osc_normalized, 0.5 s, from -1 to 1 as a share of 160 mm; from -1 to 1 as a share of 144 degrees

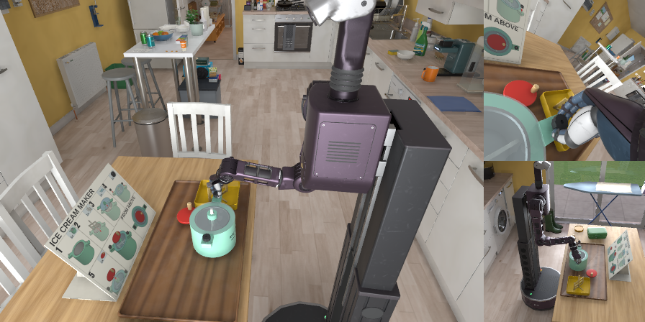R 428 -251 156, 1 0 -100, 62 -78 0, 20, tips 13 23 104, 19 56 105, 6 55 106, -9 36 47, -18 35 43. Base. Camera 164 677 956, 14 -82 -56, -99 -16 -2

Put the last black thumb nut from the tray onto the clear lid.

[-0.010, -0.003, -0.006, 0.002, 0.004, -0.044, 0.89, -0.006, -0.007, -0.003, 0.000, 0.000, 0.000, -0.002, -0.010, -0.002, 0.000, 0.000, 0.000, 0.000, 0.000, 0.000, 0.000, 0.000, 0.000]
